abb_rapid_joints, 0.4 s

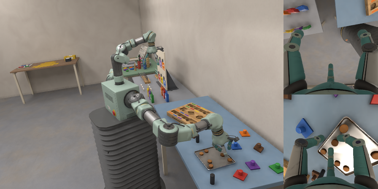R joints 110 102 -114 103 -121 78 -10, 363 -614 862, 35 -5 -94, -92 16 -35, 39, tips 0 -27 146, 24 14 147, -24 14 147. L joints 140 36 -122 68 -103 133 -114, 503 316 1215, 0 0 -100, 0 -100 0, 142, tips 0 82 147, 71 -41 147, -71 -41 147. Torso joints 309. Base. Camera -462 -1268 1648, 42 83 -37, 86 -49 -11
T_ROB_R: MoveAbsJ [110.3,101.8,-114.4,102.7,-121.2,78.2,-9.6], vmax, fine, tool0;
T_ROB_R: g_MoveTo 39.5;
T_ROB_R: Set_thumb [0.0,-27.5,146.4];
T_ROB_R: Set_index [24.0,13.9,146.5];
T_ROB_R: Set_middle [-24.2,14.1,146.5];
T_ROB_L: MoveAbsJ [140.3,35.9,-122.4,68.3,-103.4,133.5,-113.5], vmax, fine, tool0;
T_ROB_L: g_MoveTo 142.1;
T_ROB_L: Set_thumb [0.0,82.0,146.6];
T_ROB_L: Set_index [71.1,-41.1,146.5];
T_ROB_L: Set_middle [-71.1,-41.0,146.5];
Set_torso [308.8];
Set_base [0.0,0.0,0.0];

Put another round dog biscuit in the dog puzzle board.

T_ROB_R: MoveAbsJ [110.2,101.7,-114.3,103.2,-121.5,78.2,-9.0], vmax, fine, tool0;
T_ROB_R: g_MoveTo 39.9;
T_ROB_R: Set_thumb [0.0,-28.0,146.4];
T_ROB_R: Set_index [23.6,13.4,146.7];
T_ROB_R: Set_middle [-24.4,14.1,146.4];
T_ROB_L: MoveAbsJ [140.3,35.9,-122.3,68.3,-103.4,133.5,-113.5], vmax, fine, tool0;
Set_base [0.0,0.1,0.0];
